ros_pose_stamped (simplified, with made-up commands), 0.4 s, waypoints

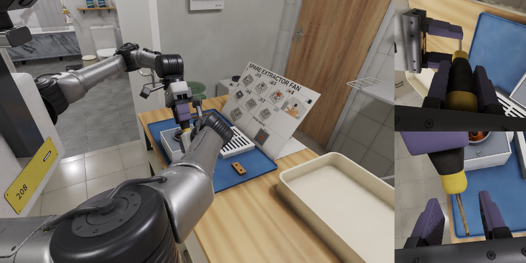R 490 89 189, -24 67 -70, 94 34 0, 47. L 468 151 243, 20 -63 -75, -26 70 -66, 29. Base. Camera 456 -429 598, 8 82 -57, 100 -10 1
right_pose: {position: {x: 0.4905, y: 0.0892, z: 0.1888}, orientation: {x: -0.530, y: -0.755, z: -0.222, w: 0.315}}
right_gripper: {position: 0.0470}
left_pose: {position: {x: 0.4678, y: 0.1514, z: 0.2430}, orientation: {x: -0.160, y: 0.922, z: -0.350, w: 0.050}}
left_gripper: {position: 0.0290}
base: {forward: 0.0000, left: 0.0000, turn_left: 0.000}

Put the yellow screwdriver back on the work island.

right_pose: {position: {x: 0.4888, y: 0.0950, z: 0.1815}, orientation: {x: -0.530, y: -0.755, z: -0.222, w: 0.315}}
right_gripper: {position: 0.0000}
left_pose: {position: {x: 0.4681, y: 0.1511, z: 0.2433}, orientation: {x: -0.160, y: 0.921, z: -0.351, w: 0.050}}
left_gripper: {position: 0.0008}
